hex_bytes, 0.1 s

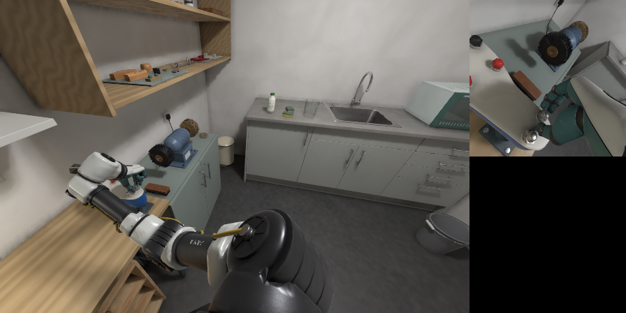R -411 511 480, 0 100 1, 0 -1 100, 23, tips 15 28 125, 24 66 125, 6 66 125, -10 40 63, -22 39 56. Base. Camera 1535, 0 60 80, 100 -1 0

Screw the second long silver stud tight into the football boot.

8068008028037FF5A5C318008008007F67E97FD80080080080080080080D7FB80F800800800
